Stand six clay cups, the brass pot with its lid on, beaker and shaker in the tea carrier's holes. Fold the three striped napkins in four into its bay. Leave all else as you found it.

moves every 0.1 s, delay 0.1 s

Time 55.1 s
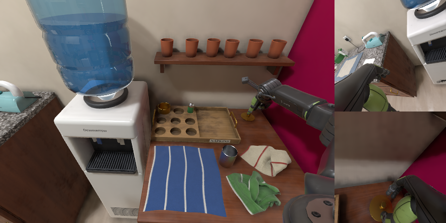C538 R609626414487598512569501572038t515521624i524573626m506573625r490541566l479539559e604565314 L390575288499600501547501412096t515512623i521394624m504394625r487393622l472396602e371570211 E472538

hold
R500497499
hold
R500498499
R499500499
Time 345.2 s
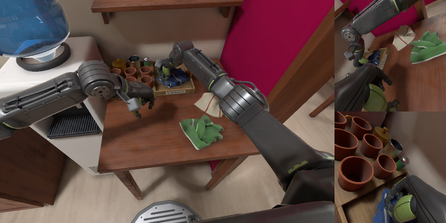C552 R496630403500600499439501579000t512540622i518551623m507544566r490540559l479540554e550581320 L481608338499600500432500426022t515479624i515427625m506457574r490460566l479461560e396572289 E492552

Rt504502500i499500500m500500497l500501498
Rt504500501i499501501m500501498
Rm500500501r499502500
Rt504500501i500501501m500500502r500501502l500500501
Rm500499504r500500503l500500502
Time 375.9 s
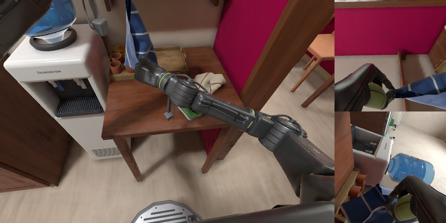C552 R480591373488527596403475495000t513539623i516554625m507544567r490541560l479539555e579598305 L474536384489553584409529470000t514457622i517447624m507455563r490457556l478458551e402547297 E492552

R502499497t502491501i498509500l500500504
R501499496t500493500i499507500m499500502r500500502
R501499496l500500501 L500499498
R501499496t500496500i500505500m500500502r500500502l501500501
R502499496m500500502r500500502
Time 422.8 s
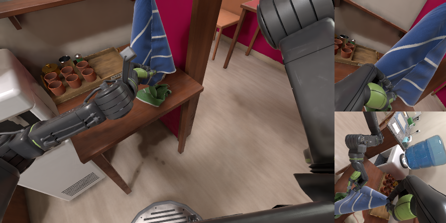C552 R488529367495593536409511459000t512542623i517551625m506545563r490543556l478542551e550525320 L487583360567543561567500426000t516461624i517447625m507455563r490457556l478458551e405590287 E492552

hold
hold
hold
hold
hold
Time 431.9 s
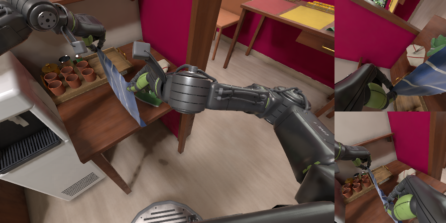C552 R473580333424563515517497599000t516540624i517551625m506545563r490543556l478542551e572581317 L437575379474588539432512427000t517460624i517446625m507455563r490457556l478458551e386547283 E492552

R484509486502500498500e476504502 L484508485501500498500
R484508485502500498500e476503502 L483507485502500498500
R483507485502500497500 L483507485502500498500
R483507485502500497500 L483507485501500498500
R483507485502500498500 L484507485501500497500
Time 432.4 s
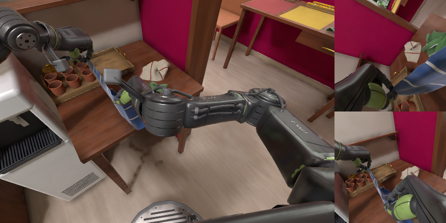C552 R463585326427566517516493598000t516540624i517551625m506545563r490543556l478542551e559583319 L428580371477588542433517428000t517460624i517446625m507455563r490457556l478458551e378551272 E492552

R484508485502500498500 L484508485502500497500
R485509486502500498500 L484508486502500498500
R486511487e480503497 L485510487
R487513488501500499500e482503497 L487513488501500499500
R488515489e484505496 L488515488501500499500
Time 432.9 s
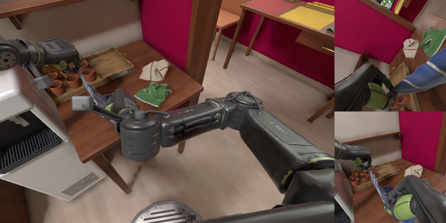C552 R454590319429568519516490598000t516540624i517551625m506545563r490543556l478542551e548585318 L419586365480588544434521428000t517460624i517446625m507455563r490457556l478458551e373554262 E492552

R488516489501500499500 L488516488501500499500
R488516489501500499500 L488516489501500499500
R489516490 L489516489
R490515491500500499500 L490514490
R492512491 L492512492501500499500
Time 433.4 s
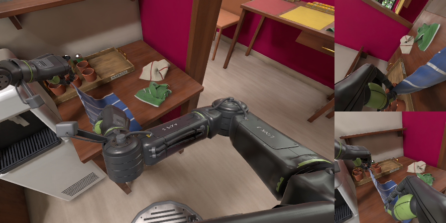C552 R448599314430569520516488598000t516540624i517551625m506545563r490543556l478542551e541590315 L412595359482587545434524429000t517460624i517446625m507455563r490457556l478458551e370557253 E492552

R495508494 L495508494
R497505496501500500500 L497505495
R499502498
hold
L501498500
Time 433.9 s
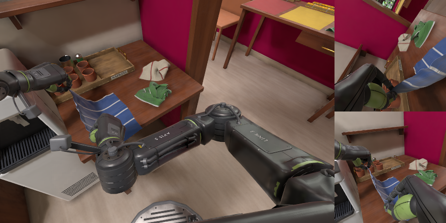C552 R445603311431569520516487598000t516540624i517551625m506545563r490543556l478542551e539591313 L410598357483587546434525429000t517460624i517446625m507455563r490457556l478458551e369557251 E492552

hold
hold
hold
hold
R502499499
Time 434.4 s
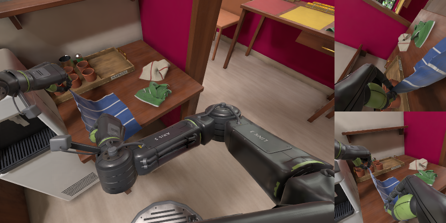C552 R445603311431569520516487598000t516540624i517551625m506545563r490543556l478542551e539591313 L410598357483587546434525429000t517460624i517446625m507455563r490457556l478458551e369557251 E492552

hold
hold
hold
hold
R503499501499500501500 L504499501499500501500
R505500503498500502500e508499502 L506500503498500503500
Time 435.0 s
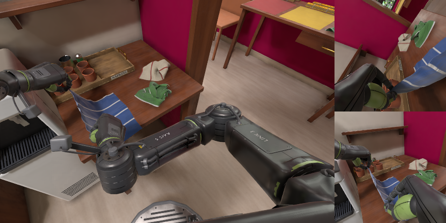C552 R445603311431569520516487598000t516540624i517551625m506545563r490543556l478542551e539591313 L410598357483587546434525429000t517460624i517446625m507455563r490457556l478458551e369557251 E492552

R509501506497500504500e515501502 L510501506497500504500
R512502508496500506500e521504501 L513503508496499506500
R515504510494500507500e527507500 L515504510495499508500
R517505511493500508500e531507498 L517505512494500508500
R517506511494500508500e532507497 L518506512493500508500
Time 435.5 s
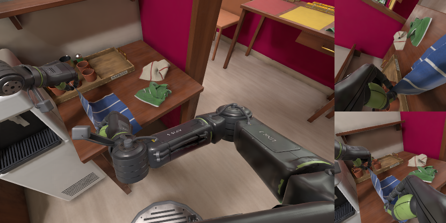C552 R450605316425564515517497599000t516540624i517551625m506545563r490543556l478542551e552594314 L415601361474588539433512427000t517460624i517446625m507455563r490457556l478458551e373558263 E492552

R516507511494500508500e531506495 L517507511493500508500
R515509511494500508500e530507494 L516509511494500508500
R514509510494500508500e528506493 L515510511495500508500e516498526
R514511509495500507500e527505492 L515512510495500507500
R513511509495500507500 L514511510495500507500
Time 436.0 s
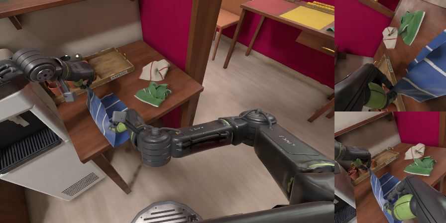C552 R458609321416554508516511598000t516541624i517552625m506545563r490543556l478542551e567597310 L423606367461587529433494426000t517460624i517447625m507455563r490457556l478458551e381557277 E492552

R513512509495500507500 L514512510495500507500
R513512509495500507500 L514513509495500507500
R512512508495500506500 L513513508494500507500
R511513507495500506500 L512513508494501508500
R510513507495500506500 L512513508494501508500
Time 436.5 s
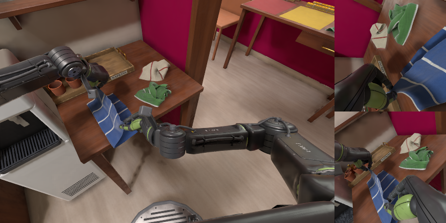C552 R463616326410544503514522597000t516541624i517552625m506545563r490543556l478542551e579600304 L429614373450584520434477428000t517460624i517447625m507455563r490457556l478458551e392558289 E492552

R509513506496500506500 L511514507494500507500
R508511506496500506500 L510513506495500507500
R507510504496500505500 L508511505496500506500
R505507503e506506491 L506507503497500504500
R503504501499500502500e503507492 L503504501498500502500
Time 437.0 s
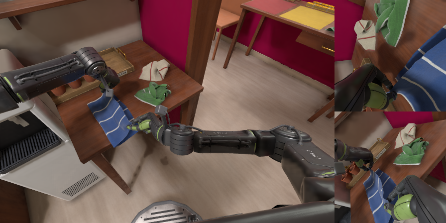C552 R467622329406535500512531594000t516541624i517552625m506545563r490543556l478542551e585602299 L433621376439579512438463431000t517460624i517447625m507455563r490457556l478458551e402560297 E492552

R501501500e501505496 L502501500500500501500
Re500502499
hold
L500498499500500500500
hold
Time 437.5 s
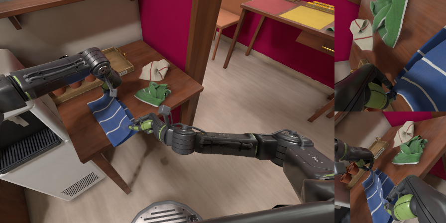C552 R467623330406533500511531594000t516541624i517552625m506545563r490543556l478542551e585603298 L434621376438578511439461431000t517460624i517447625m507455563r490457556l478458551e403560297 E492552

hold
hold
R500500499 L499499499
hold
R500499499
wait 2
R501500500 L501500500
R501501500499500501500 L502501501499500501500
R503503501 L504504502498500502500
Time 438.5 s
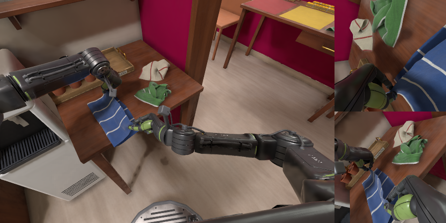C552 R467623330406533500511531594000t516541624i517552625m506545563r490543556l478542551e585604297 L434622377438578511439461431000t517460624i517447625m507455563r490457556l478458551e403561298 E492552

R504505502498500502500 L505506502498500503500
R505507503498500503500 L506508503497501504500
R505508503498500503500 L506509504497501504500
R505507503498500502500 L506509503497500504500
R504505503498500502500 L505507502498500503500
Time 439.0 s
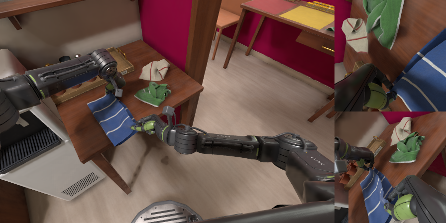C552 R469627331404529499510535593000t516541624i517552625m506545563r490543556l478542551e587605295 L436626379433574507441454434000t517460624i517447625m507455563r490457556l478458551e411563301 E492552

R503504502e501506492 L504504502499500502500
R502502501499500501500e500507491 L502502501499500502500
R500500499e499504496
Re499501500
hold
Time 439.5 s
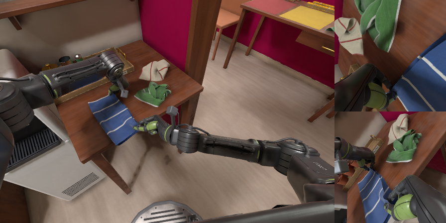C552 R470629333404527498509538592000t516541624i517552625m506545563r490543556l478542551e588607292 L438628380431572505443450435000t517460624i517447625m507455563r490457556l478458551e414563303 E492552

R500499499
Rt501515495i502486494m500500501r500500501 Lt500484494i502514494r500500501
Rt503527487i505474485l501500501 Lt502471486i505526486m500501502r500501501l500501501
Rt504533482i506468480m500499502r500500501l500500501 Lt504466482i507532481r500501501
Rt503524488i505476487m500500502r500499502l501499502 Lt502473487i505524487r500501502l500500501
Rt500506497i501494497m500499506r500497504l500499503 L500499500t500491496i501507496m500502504r500501504l501502503
R501499499501501501500t499494501i499507501m500497507r500499505l500499503 L500498500500500499500t499504500i500495500m500500506r500502508l500501505
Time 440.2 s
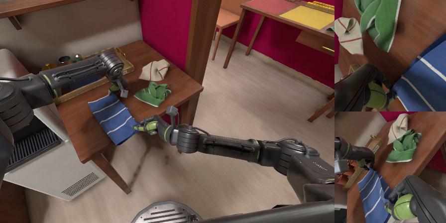C552 R470629333404527498509538592000t515542623i517552625m506545565r490542558l478541553e588607292 L438628380431572506443450435000t516460624i516447625m507456565r490458558l478459552e414563303 E492552

Rt500491501i499509501m500499507r500499504l501498506 L501498500t499509501i499492501m500500505l500501504
R503497499t500489501i498511500m500500505l501499505 L502496502t499510501i499491501m500500503l500500502
R506496500i499507500m500500502r500500502l501499503 L503495504501500499500t499508501m500500502r500500502l501500502
R510496501t500496500m500500501r500500502l500500501 L504493507t499503500m500500502
R513495501t500498500i500502500r500500502 L504491510501500499500t500502500m500500502l500500502
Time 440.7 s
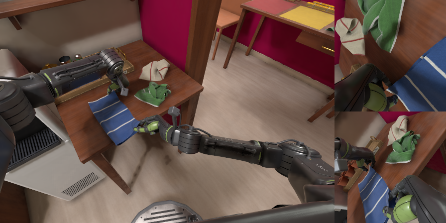C552 R472628333404527499510537592008t515530624i515563625m506543574r490540563l479539559e590606291 L438627381432573506442451435008t515470624i516437625m507457571r490460566l478460558e416563304 E492552

R514494501r500500502 L505491510501500499500m500500502
R512495500 L504492509501500499500i499499500
R508496500e508492502 L503494506501501499500
R505497500 L501495504501500499500i500499500
R502498499
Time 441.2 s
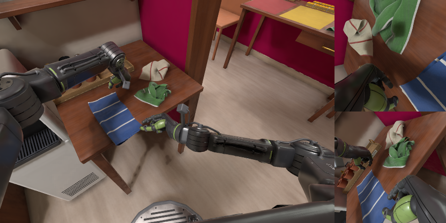C552 R478626334404527499510537592009t515529624i515564625m506543574r490540566l479539559e595603291 L440623386433574507441453435010t515471624i515436625m507457574r490460566l478460559e420562305 E492552

hold
R500499499
hold
L500499499
hold
R500499499501500500500 L500498498501500500500
R500499499503499499500 L499497496502499499500
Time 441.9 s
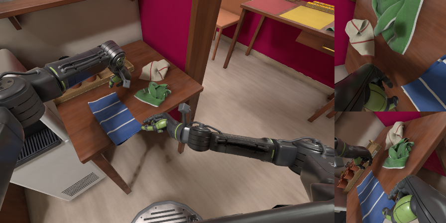C552 R479626334404527499510536593009t515529624i515564625m506543574r490540566l479539559e595603290 L441623387434574507441454434010t515471624i515435625m507457574r490460566l478460559e420562305 E492552

R501499498505498498500 L498495493503497496500e488495497
R502499497508498497500 L498492490505495494500
R502498496512497497500t500499500i499501500 L497490487507494493500t500501500l501501501
R502498496515497496500 L496489485509493492500
R502498496515497496500 L496488484510492491500
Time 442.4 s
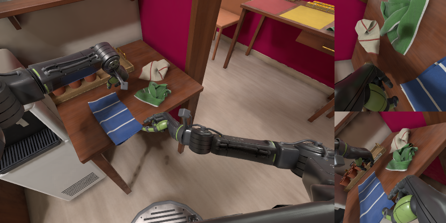C552 R480626333405532500507519598010t515529624i515564625m506543574r490540566l479539559e597604288 L440619382441580510443468424011t515471624i515435625m507457574r490460566l479461560e408560300 E492552

R502498496515496496500 L496487484510492490500
R503498496516496496500 L497488484509492490500
R504498496516496496500 L497488484509492491500
R503499496516496496500t500499500i500501500e503501493 L497488484509492491500i499499500
R503498496515496496500e503501494 L496488483509492491500
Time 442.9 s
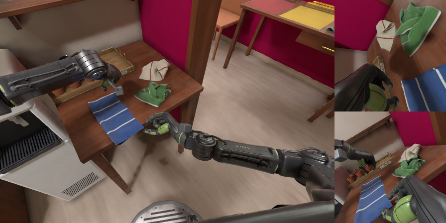C552 R482625331408538504500489599011t515528624i515565625m506543574r490540566l479539559e598606284 L439614374454587518451492413011t515472624i515435625m507457574r490460566l479461560e394560291 E492552

R503498496515497496500e502504492 L496489483509492491500i500499500
R503498496516497496500 L497489484509492491500
R503498496516496496500i500501500 L497488484509492491500t500501500i500499500
R503499496515496495500 L497489484509492491500
R503498496515496496500 L496489483510492491500
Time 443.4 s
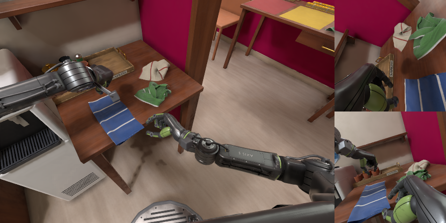C552 R483625330411544510491462592012t515528624i515566625m506543574r490540566l479539559e600608279 L437608366467590528465516407012t515472624i515434625m507456574r490460566l479461560e385563282 E492552

R503498496516496496500 L496490483510492491500
R502499496516497496500t500499500 L498491482509492491500t500501500i500499500
R501499495515498496500 L501493480509492492500
R500500495515499496500e494512481 L505498476510492494500i500499500
R499501495516500496500e491515478 L509502472511492496500
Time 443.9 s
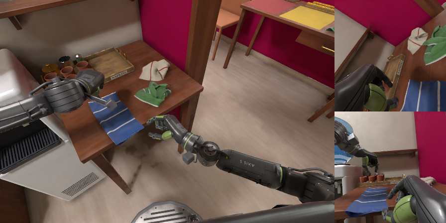C552 R484625328414547519483438577013t515527624i515566625m506543574r490540566l479539559e599613270 L437604356476588540483537409014t515473624i515433625m507456574r490460566l479461560e380568273 E492552

R498503495516501496500i500501500e488516477 L512505469511491497500t501501500i500499500
R498504496516502496500e490512484 L515507466511490497500
R497503496516502496500e495505495 L517508465511490498500t500502500i500498500
R497502496516502496500e498500504 L517509465510491498500
R496502495516502497500t500499500e499498507 L517509466510491498500t500502500
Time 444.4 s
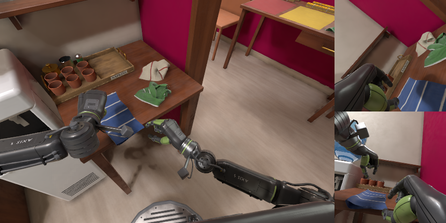C552 R483627327419546535479420556013t515527624i515567625m506543574r490540566l479539559e595618264 L445608339473580553501556417016t515475624i515431625m507456574r490460566l479461560e383580272 E492552

R497503496517502496500e498499507 L517509466511490499500t500501500
R497504496517502496500 L517510466511490499500t500501500i500499500
R497504495516502496500 L517510465511491498500e529545493
R496503496515503497500i499501500 L517512468511491498500t500501500i500499500e530554476
R495504497514503498500 L516516472511491499500e531554466
